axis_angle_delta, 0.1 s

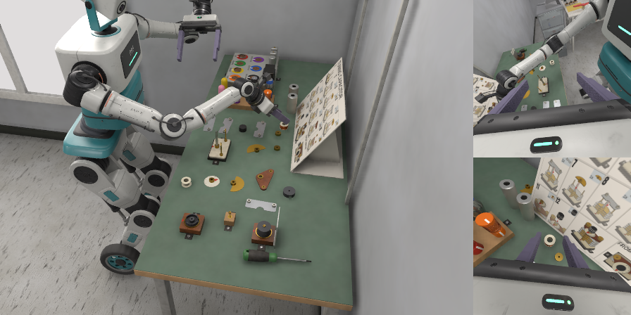R 711 47 65, 60 35 -72, 50 -86 0, 57. L 373 62 305, -1 -81 -59, -99 9 -11, 128. Base. Camera 631 -1267 1014, -6 74 -67, 100 9 1

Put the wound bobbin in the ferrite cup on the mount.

right position: 0.5 0.6 -1.2; rotation: 0.80 -0.55 0.22 0.5
left position: 0.0 0.0 0.0; rotation: -0.89 0.28 -0.37 0.1
base: 0.0 0.0 0.0
